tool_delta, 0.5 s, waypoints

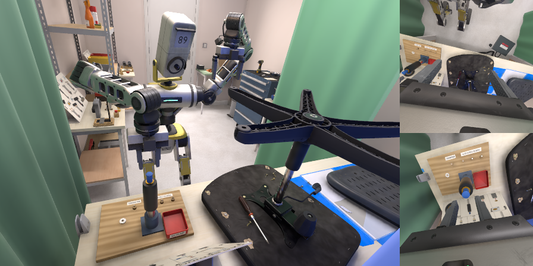R -124 383 463, 0 100 0, 94 0 34, 40. L 132 174 841, 0 100 0, 94 0 35, 110. Base. Camera 707, 5 49 87, 100 -9 0

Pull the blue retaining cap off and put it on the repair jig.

R502500557500500500492 B500500500
